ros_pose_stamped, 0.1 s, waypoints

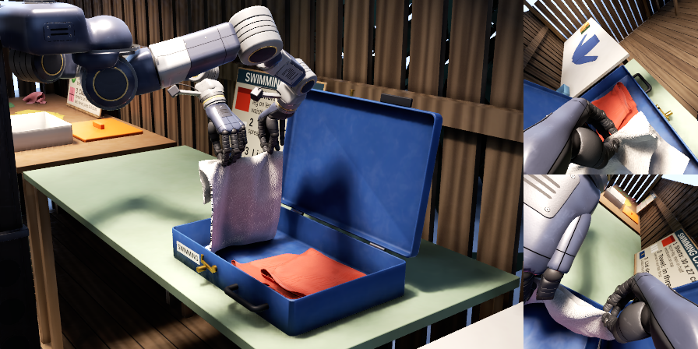R 586 -50 284, 0 3 -100, 13 99 3, 0, tips 16 42 122, 20 58 125, 3 57 124, -13 53 121, -28 55 110. L 439 -51 280, 0 3 -100, -2 100 3, 3, tips 16 -43 122, 20 -61 126, 4 -60 125, -12 -54 122, -28 -56 109. Base. Camera -431 -1433 716, 56 78 -28, 81 -58 -1
right_pose: {position: {x: 0.5861, y: -0.0496, z: 0.2836}, orientation: {x: -0.066, y: -0.998, z: -0.016, w: 0.003}}
right_gripper: {position: 0.0001}
right_thumb: {thumb_x: 0.0161, thumb_y: 0.0425, thumb_z: 0.1222}
right_index: {index_x: 0.0201, index_y: 0.0576, index_z: 0.1250}
right_middle: {middle_x: 0.0034, middle_y: 0.0574, middle_z: 0.1244}
right_ring: {ring_x: -0.0127, ring_y: 0.0526, ring_z: 0.1213}
right_little: {little_x: -0.0276, little_y: 0.0546, little_z: 0.1096}
left_pose: {position: {x: 0.4386, y: -0.0510, z: 0.2800}, orientation: {x: 0.009, y: -1.000, z: -0.017, w: 0.001}}
left_gripper: {position: 0.0026}
left_thumb: {thumb_x: 0.0163, thumb_y: -0.0429, thumb_z: 0.1217}
left_index: {index_x: 0.0202, index_y: -0.0612, index_z: 0.1259}
left_middle: {middle_x: 0.0043, middle_y: -0.0597, middle_z: 0.1253}
left_ring: {ring_x: -0.0121, ring_y: -0.0541, ring_z: 0.1217}
left_little: {little_x: -0.0278, little_y: -0.0558, little_z: 0.1091}
base: {forward: 0.0000, left: 0.0000, turn_left: 0.000}

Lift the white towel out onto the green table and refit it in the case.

right_pose: {position: {x: 0.5871, y: -0.0495, z: 0.3008}, orientation: {x: -0.066, y: -0.997, z: -0.025, w: 0.000}}
right_gripper: {position: 0.0000}
right_thumb: {thumb_x: 0.0182, thumb_y: 0.0630, thumb_z: 0.1124}
right_index: {index_x: 0.0198, index_y: 0.0429, index_z: 0.1190}
right_middle: {middle_x: 0.0045, middle_y: 0.0518, middle_z: 0.1216}
right_ring: {ring_x: -0.0127, ring_y: 0.0535, ring_z: 0.1213}
right_little: {little_x: -0.0275, little_y: 0.0545, little_z: 0.1096}
left_pose: {position: {x: 0.4389, y: -0.0508, z: 0.2966}, orientation: {x: 0.010, y: -1.000, z: -0.018, w: -0.001}}
left_gripper: {position: 0.0000}
left_thumb: {thumb_x: 0.0180, thumb_y: -0.0618, thumb_z: 0.1126}
left_index: {index_x: 0.0198, index_y: -0.0432, index_z: 0.1190}
left_middle: {middle_x: 0.0047, middle_y: -0.0518, middle_z: 0.1217}
left_ring: {ring_x: -0.0129, ring_y: -0.0544, ring_z: 0.1220}
left_little: {little_x: -0.0276, little_y: -0.0562, little_z: 0.1091}
base: {forward: 0.0000, left: 0.0001, turn_left: 0.000}
